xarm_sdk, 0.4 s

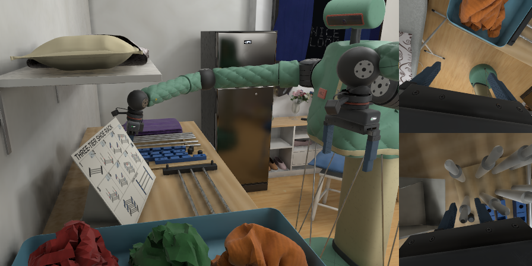R 986 -219 112, 24 -2 -97, -6 -100 0, 42. L 529 562 305, 0 0 -100, 13 -99 0, 110. Base. Camera 1061 1151 590, -27 -92 -30, -96 28 -1
right.set_servo_cartesian([986.0, -218.9, 112.1, 179.8, -14.1, -3.3])
right.set_gripper_position(328)
left.set_servo_cartesian([529.5, 562.0, 305.1, 179.9, 0.1, 7.2])
left.set_gripper_position(850)
base.move(0.0, 0.0, 0.0)

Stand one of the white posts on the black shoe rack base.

right.set_servo_cartesian([986.1, -219.5, 112.1, 179.8, -14.1, -3.0])
right.set_gripper_position(2)
left.set_servo_cartesian([529.6, 562.1, 305.1, 179.9, 0.1, 7.2])
base.move(0.1, 0.0, 0.0)
